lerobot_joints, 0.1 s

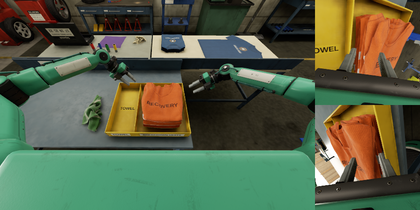R joints 80 55 -102 87 -43 52 -166, 616 -240 965, 0 75 -66, -14 -66 -74, 50. L joints 79 47 -88 90 111 -62 34, 636 173 1010, 0 -57 -82, -1 -82 57, 51. Torso joints 717. Base. Head 0 56. Camera 127 0 1496, 56 0 -83, 0 -100 0
{"right_j1.pos": 80.3, "right_j2.pos": 55.5, "right_j3.pos": -101.6, "right_j4.pos": 87.2, "right_j5.pos": -42.8, "right_j6.pos": 52.3, "right_j7.pos": -165.8, "right_grip.pos": 45, "left_j1.pos": 78.9, "left_j2.pos": 47.3, "left_j3.pos": -87.7, "left_j4.pos": 90.3, "left_j5.pos": 110.8, "left_j6.pos": -61.7, "left_j7.pos": 34.0, "left_grip.pos": 46, "t1.pos": 716.9, "forward.pos": 0.0, "left.pos": 0.0, "turn_left.pos": 0.0, "pan.pos": 0.0, "tilt.pos": 55.9}

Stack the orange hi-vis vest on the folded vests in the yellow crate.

{"right_j1.pos": 82.2, "right_j2.pos": 54.6, "right_j3.pos": -102.9, "right_j4.pos": 87.6, "right_j5.pos": -45.4, "right_j6.pos": 52.0, "right_j7.pos": -162.7, "right_grip.pos": 53, "left_j1.pos": 78.9, "left_j2.pos": 47.3, "left_j3.pos": -87.7, "left_j4.pos": 90.3, "left_j5.pos": 110.8, "left_j6.pos": -61.7, "left_j7.pos": 34.0, "left_grip.pos": 46, "t1.pos": 716.9, "forward.pos": 0.0, "left.pos": 0.0, "turn_left.pos": 0.0, "pan.pos": 0.1, "tilt.pos": 55.9}
